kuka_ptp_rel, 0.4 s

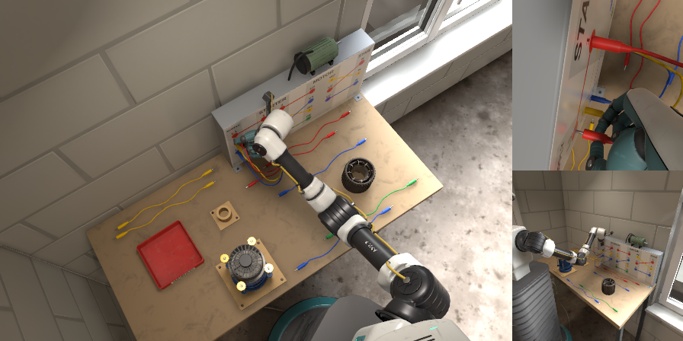R joints 45 23 79 31 -99 139, 638 -363 217, 74 49 -45, -28 -39 -88, 1, tips 16 35 106, 19 55 108, 7 45 63, -11 43 56, -22 42 51. Torso joints 422. Base. Camera 215 75 1418, 25 -30 -92, -84 -54 -5

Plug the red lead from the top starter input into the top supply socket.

PTP_REL {A1 0.20, A2 0.14, A3 -0.25, A4 0.10, A5 -0.01, A6 -0.12}
GRIP(0.0)
SET_thumb({thumb_x 1.5, thumb_y 5.2, thumb_z -3.1})
SET_index({index_x 1.3, index_y -4.8, index_z -3.6})
